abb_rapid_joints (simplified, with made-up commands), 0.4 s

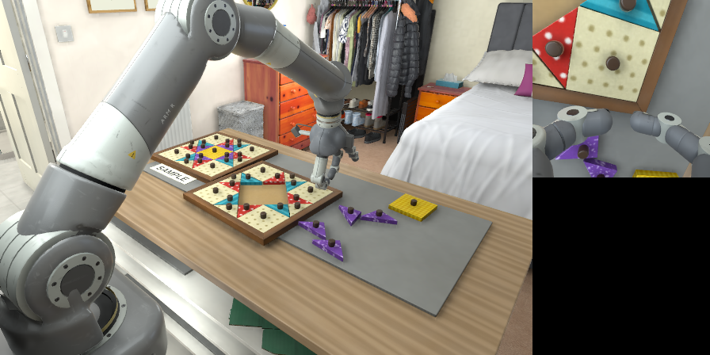R joints -4 41 -5 77 -10 62 -29, 753 15 71, 16 3 -99, 97 16 16, 16, tips 0 -21 158, 30 124 157, 0 19 160, -30 124 157. Torso joints 799. Base. Camera -46 -461 533, 67 59 -44, 66 -75 -1
MoveAbsJ [-3.9,41.0,-5.2,77.0,-10.4,62.3,-29.4], v10, fine, tool0;
g_MoveTo 16.4;
Set_thumb [0.0,-20.8,158.0];
Set_index [30.3,124.3,157.2];
Set_middle [0.0,18.9,160.4];
Set_ring [-30.3,124.4,157.0];
Set_torso [799.0];
Set_base [0.0,0.0,0.0];

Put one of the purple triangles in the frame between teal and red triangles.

MoveAbsJ [0.1,42.9,-11.1,74.2,-8.7,64.3,-19.1], v300, fine, tool0;
g_MoveTo 16.3;
Set_thumb [0.0,-20.7,158.1];
Set_index [30.3,124.6,156.9];
Set_middle [0.0,19.0,160.4];
Set_ring [-30.3,124.7,156.8];
